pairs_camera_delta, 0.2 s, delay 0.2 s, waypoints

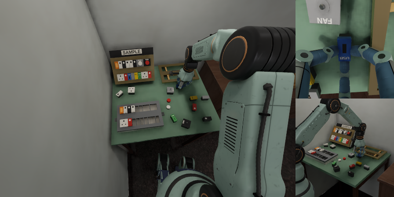R 226 -89 773, 0 51 86, 49 -75 44, 20, tips 0 -19 146, 15 9 146, -15 8 146. Base. Camera 666, 0 -50 -87

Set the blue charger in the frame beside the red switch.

position x=-28 y=-7 z=-57 rotation rx=+0.1 ry=-4.5 rz=-7.8 grip=-15 thumb thumb_x=+0 thumb_y=+12 thumb_z=-6 index index_x=-16 index_y=-10 index_z=-10 middle middle_x=+16 middle_y=-8 middle_z=-9 | base forward=+0 left=+0 turn_left=+0.0
